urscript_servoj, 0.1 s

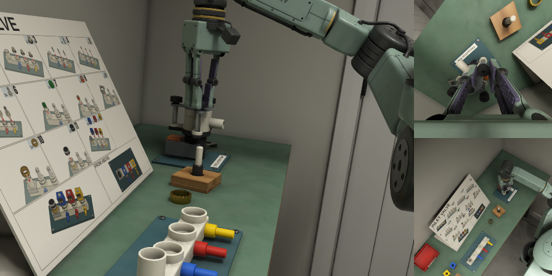R joints 88 109 -69 94 -68 108 -127, 608 -287 142, 0 0 -100, 64 77 0, 24. Torso joints 562. Base. Camera 409 593 261, 19 -96 -21, -97 -22 10
servoj([1.5286, 1.9101, -1.2064, 1.6368, -1.1869, 1.8937, -2.2136])
rq_move(204)
set_torso([0.562])
set_base([0.000, 0.000, 0.0000])

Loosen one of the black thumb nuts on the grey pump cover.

servoj([1.5190, 1.8789, -1.1791, 1.6396, -1.2140, 1.9152, -2.6802])
rq_move(211)
set_base([0.000, 0.000, 0.0001])
